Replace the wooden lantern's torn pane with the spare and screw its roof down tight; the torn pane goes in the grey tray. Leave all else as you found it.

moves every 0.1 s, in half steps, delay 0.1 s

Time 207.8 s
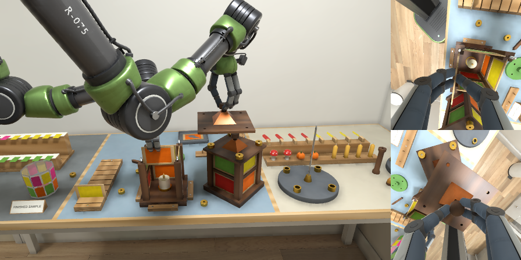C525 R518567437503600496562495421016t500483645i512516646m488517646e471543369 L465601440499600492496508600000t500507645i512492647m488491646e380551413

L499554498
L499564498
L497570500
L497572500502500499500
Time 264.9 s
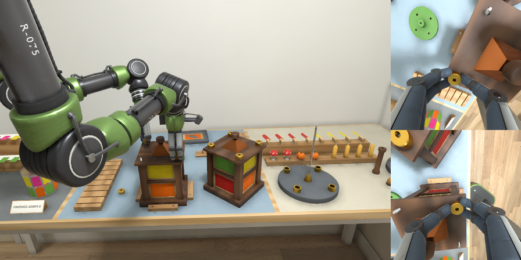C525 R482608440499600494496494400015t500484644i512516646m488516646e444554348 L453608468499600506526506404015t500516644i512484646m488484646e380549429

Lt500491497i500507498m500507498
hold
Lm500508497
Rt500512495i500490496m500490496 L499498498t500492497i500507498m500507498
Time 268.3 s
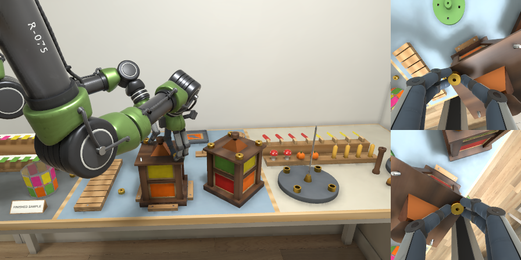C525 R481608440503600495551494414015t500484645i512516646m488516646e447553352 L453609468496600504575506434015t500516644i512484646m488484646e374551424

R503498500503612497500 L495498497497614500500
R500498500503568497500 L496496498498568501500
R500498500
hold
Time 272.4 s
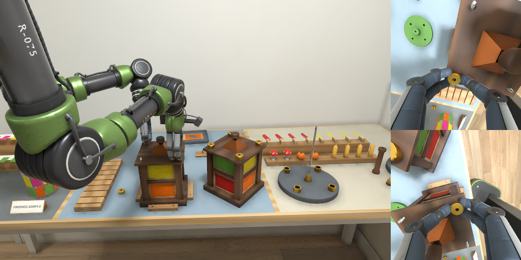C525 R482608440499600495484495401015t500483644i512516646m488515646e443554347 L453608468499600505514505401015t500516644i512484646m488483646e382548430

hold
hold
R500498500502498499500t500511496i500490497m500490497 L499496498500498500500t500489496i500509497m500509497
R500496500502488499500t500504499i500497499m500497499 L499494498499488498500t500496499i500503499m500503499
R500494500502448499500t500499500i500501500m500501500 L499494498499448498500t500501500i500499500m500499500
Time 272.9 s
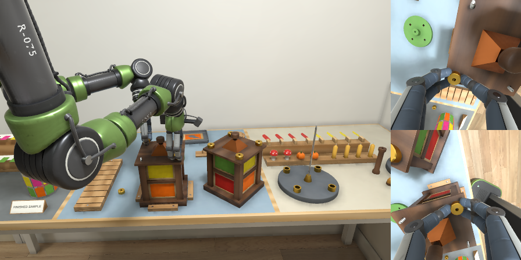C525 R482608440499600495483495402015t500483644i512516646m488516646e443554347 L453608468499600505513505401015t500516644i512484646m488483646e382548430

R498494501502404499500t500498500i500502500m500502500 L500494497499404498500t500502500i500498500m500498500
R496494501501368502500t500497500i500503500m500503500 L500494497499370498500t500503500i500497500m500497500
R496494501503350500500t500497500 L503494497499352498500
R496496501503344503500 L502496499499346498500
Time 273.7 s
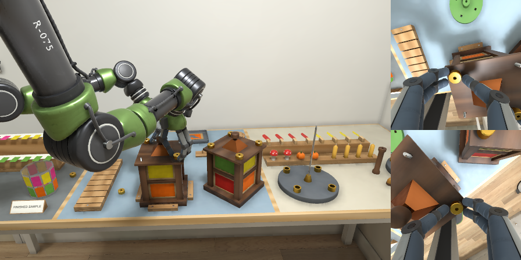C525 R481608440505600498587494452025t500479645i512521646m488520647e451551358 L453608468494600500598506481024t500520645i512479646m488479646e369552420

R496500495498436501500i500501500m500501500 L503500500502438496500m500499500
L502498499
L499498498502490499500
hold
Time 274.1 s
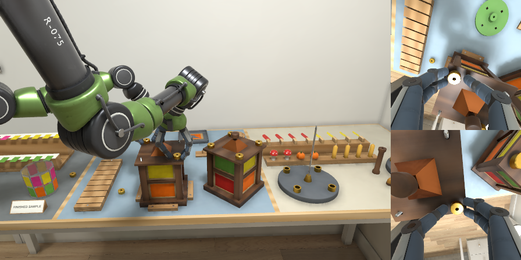C525 R481608439506600500600494497028t500477646i512522647m488522647e453550363 L454608469495600498596505527027t500523645i512478646m488478646e367553417

hold
Lt500501500
Rt500505500i500496500m500496500 Lt500498500i500504500m500503500
R499498498500502500500i500495500m500495500 L499500498500502500500t500497500m500504500
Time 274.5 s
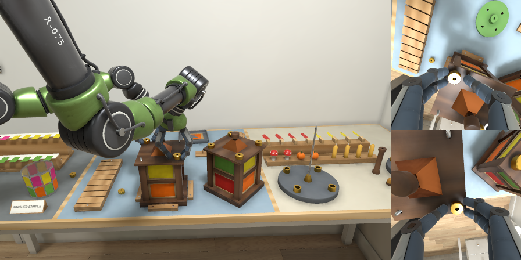C525 R481608439505600500600495499028t500477646i512522647m488522647e453550364 L454608469495600499596505529028t500523645i512478646m488478646e367553417

R499498498500504500500t500505500i500495500m500495500 L499500498500504500500i500504500m500504500
R499498498501506502500t500504500i500495500m500495500 L499500498500506500500t500497500i500504500m500504500
R499500498501514502500t500505498i500497499m500497499 L499500498500516500500t500497501i500499500m500504500
R497500500501552502500t500511495i500492497m500492497 L500500497500552500500t500497501i500499500m500501500
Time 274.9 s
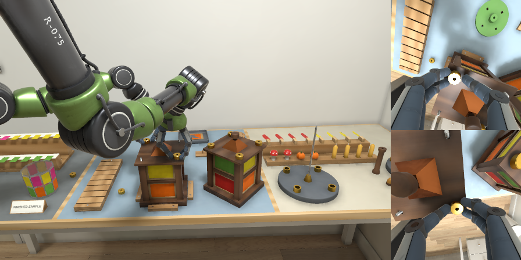C525 R481608440505600500600495496018t500482646i512517647m488517647e453550364 L453608469495600499596505526020t500519645i512482647m488482646e367553417

R497500500501596502500t500517492i500487495m500487495 L500500497499596498500t500501500i500501500
R497498503501630502500m500487495 L502500496499628498500t500496498i500506499m500504499
R498498501501646502500t500517493i500487495m500487495 L500498494499646496500t500491496i500509497m500508497
R500498503501652502500t500516493m500487495 L502496493499652496500t500488496i500510497m500509497
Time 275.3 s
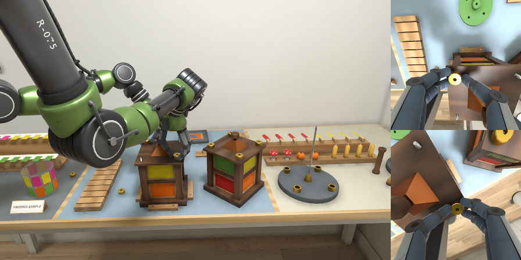C525 R481608440504600497586495449015t500484644i512516646m488516646e451551359 L453609468494600501597506478018t500518645i512483646m488484646e369553419

R501498502503654500500 L500496494497656497500t500489496m500509497
R503498500502656499500 L499496496499656498500t500490496m500508497
R503498500502648499500 L496496495499648498500t500490496i500510497m500509497
R503498500502608499500 L496496495499608498500t500488495i500511496m500510496
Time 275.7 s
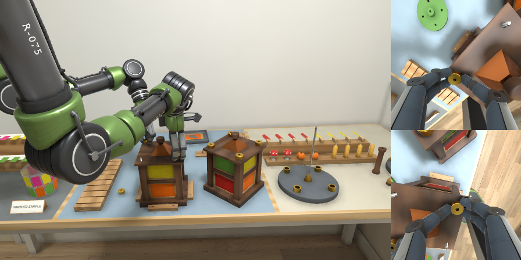C525 R482608440501600494520494402015t500484644i512516646m488516646e445553350 L453609468497600505549506413016t500517644i512484646m488484646e377550426

Lt500486494i500512495m500511496
L499496496498528501500t500488495i500511496m500510497
R500498500502510499500 Lt500491497i500508497m500508498
hold
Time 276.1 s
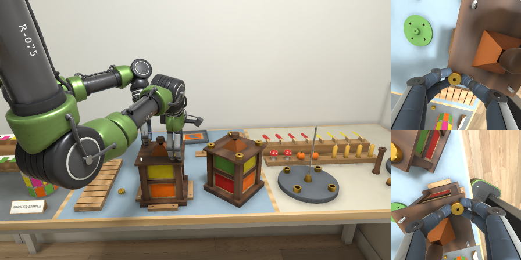C525 R482608440499600495484495401015t500484644i512516646m488516646e443554347 L453609468499600505514505401015t500517644i512484646m488484646e382548430

L499498498500500500500t500489496i500510496m500510496
R497498500 Lt500487495i500512496m500511496
Lt500486494i500513495m500513495
Rt500512496i500490497m500490497 L499496498t500489495i500510496m500509496
R499496498500498500500t500504499i500496499m500496499 L499496498500498500500t500496499i500503499m500503499
R500496500502488499500t500499500i500501500m500501500 L499494498500488500500t500501500i500499500m500499500
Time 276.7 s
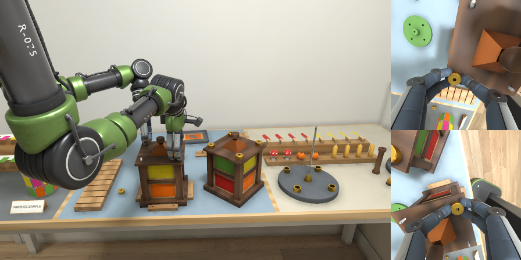C525 R482608440499600495482495402015t500484644i512517646m488516646e443554347 L453609468499600505513505401015t500516644i512484646m488484646e382548430

R498496501502450499500t500498500i500502500m500502500 L500494497499452498500t500502500i500498500m500498500
R497494500502408499500t500497500i500503500m500503500 L500492497499408498500t500503500i500497500m500497500
R497494500503374500500t500497500 L500494497499374498500t500503500i500497500m500497500
R496494501501354502500 L502496499499356498500
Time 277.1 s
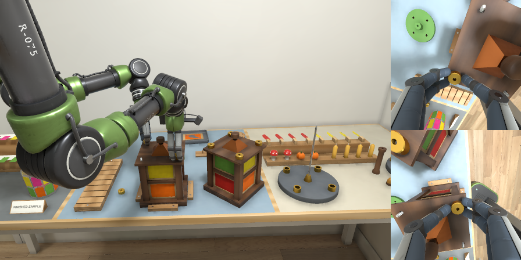C525 R482608440500600495503495400020t500482645i512520647m488519647e444554348 L453608468498600504533505406021t500519645i512481646m488481646e380549429

R496496501503346503500m500502500 L502498499499348498500t500502500i500498500m500498500
R494496500503342503500t500498500i500501500 L503498500500344500500m500498500
R495500497501342502500t500498501 L501500502500344500500t500502501i500499500
R496500495500348500500t500498501i500501500m500501500 L500502503503348500500
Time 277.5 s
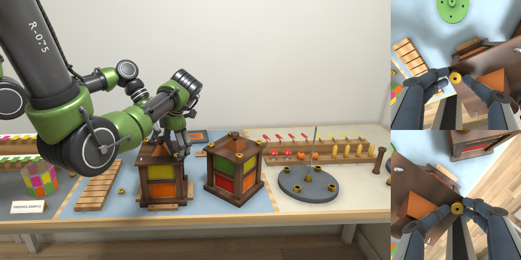C525 R481608440504600496574495433024t500479645i512521647m488521647e449552355 L453608468495600501591506458026t500522645i512479647m488479646e371552422

R496500495500386500500i500501500 L501500502502386499500
R496500495500432503500t500499500 L503498500503432497500
hold
R499498498
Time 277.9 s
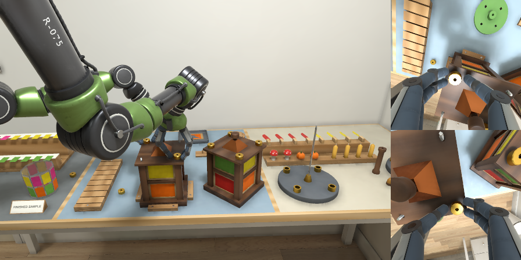C525 R481608440506600500600494494027t500477646i512522647m488522647e453550363 L453608468494600498597506524028t500523646i512478647m488478646e367553417

hold
hold
Rt500503500i500496500m500496500 Lt500496500i500503500m500503500
R497500497499502498500t500505500i500495500m500495500 L499500498500502500500t500494500i500505500m500505500
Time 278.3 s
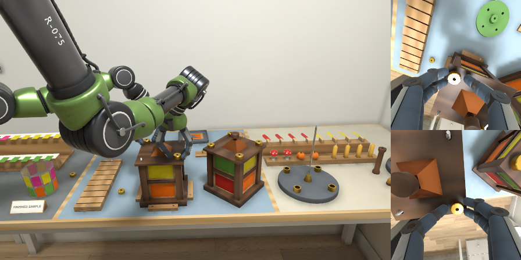C525 R481608440505600500600495498028t500477645i512522647m488522647e454549364 L454608468495600499596506529028t500523646i512478647m488478647e367553417

R497500497500504497500t500505500i500495500m500495500 L499500498499504498500
R497500497502506499500t500505500i500495500m500495500 L499500498499506498500t500495500i500505500m500505500
R497500497500512500500t500503499i500498499m500497499 L499500498499512498500t500497499i500502499m500502499
R497500500501548502500t500508496i500493497m500492497 L499500498502548499500t500491496i500507497m500507497
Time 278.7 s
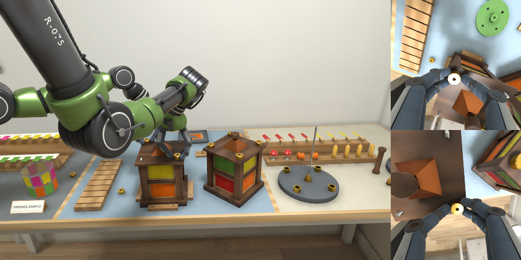C525 R481608440505600500600495496018t500482646i512517647m488518647e453550363 L454608468495600498596505526018t500518646i512482647m488482647e367553417

R497500500501592502500t500514493i500488495m500487494 L500500497500592497500t500485492i500512495m500511495
R497498500501626502500t500515493i500488495m500486494 L500498497500628497500t500483492i500513495m500512495
R497498503501644502500t500515494i500488496m500486495 L500498494500646497500m500512496
R498498501501652502500i500488496 L499496496499652496500
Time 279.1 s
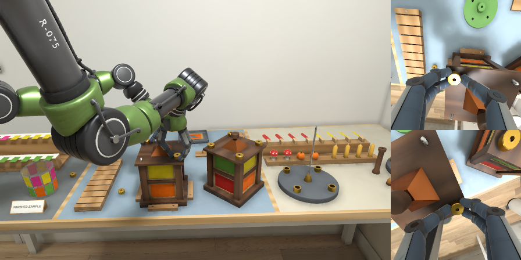C525 R481609440505600498591495460015t500484644i512516646m488517646e451551359 L454609468494600500599506489015t500516644i512484646m488484645e369553419

R500498503503654500500 L498496494497656497500
R501498502502656499500 L496498495499656498500
R503498500502650499500 L495498497500652500500
R501498502502612499500 L495498497498614501500
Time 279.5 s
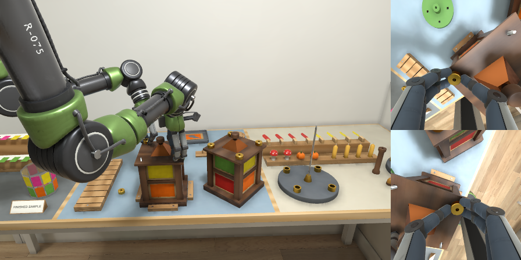C525 R482609440501600494522494403015t500484644i512515646m488516646e445553349 L453609468497600505551506414015t500516644i512484646m488484646e378549427

R501498502503568497500 L496498498497568500500
R500498503503530497500
R498498501
L499498498
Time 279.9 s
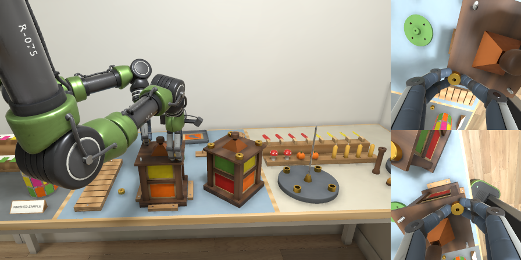C525 R482609440499600495484494401014t500484644i512516646m488517646e443554347 L453609468500600505515505401015t500516644i512484646m488484646e382548430

hold
Rt500512495i500490496m500489496 Lt500487495i500510497m500509497
R500496500500498500500t500504499i500496499m500496499 L499496498500498500500t500495498i500504499m500504499
R500496500500490500500t500499500i500501500m500501500 L497494497500490500500t500501500i500499500m500499500
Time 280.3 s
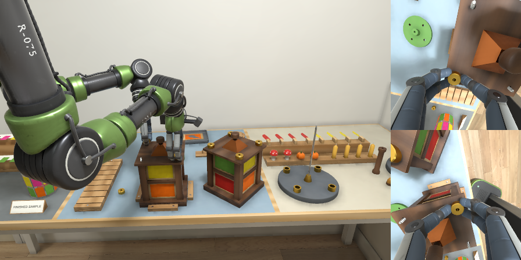C525 R482609440499600495483495402015t500484644i512516646m488517646e443554347 L453609468499600505513505401015t500516644i512484646m488483646e382548430

R500494500500452500500t500498500i500502500m500502500 L499494498500454500500t500502500i500498500m500498500
R498494501503408500500t500497500i500503500m500502500 L500494497500408500500t500503500i500497500m500497500
R496494501503372500500t500497500m500502500 L500494497500372500500
R494494502504352502500 L503496497499354498500
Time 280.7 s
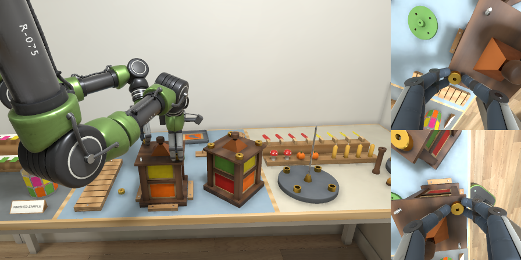C525 R482608440501600494511494401021t500481644i512519646m488520647e444554348 L453608468498600505541505409021t500519645i512481646m488481646e380549428

R493496501504346502500i500502500m500502500 L502496499499348498500t500502500i500499500m500499500
R494496500503342503500t500498501i500502500 L503498500500346497500t500503500i500499500m500499500
R496500498501342502500t500498501 L501500502502344499500t500503500i500498500m500498500
R498500494500348500500t500498501 L500502503502350499500t500502501
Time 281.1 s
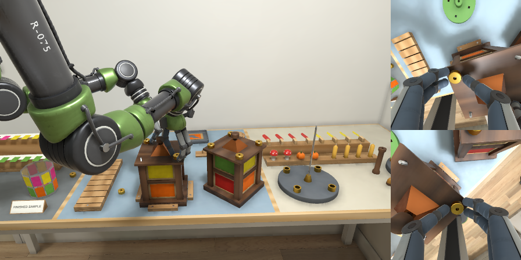C525 R481608440504600497581495441025t500479645i512521646m488522647e449552355 L453608468494600501595506468025t500522645i512479646m488479646e371552422

R498500494500386500500t500498500i500501500 L500500503502386499500
R496500495498432501500
L502498499
L500498497502490499500
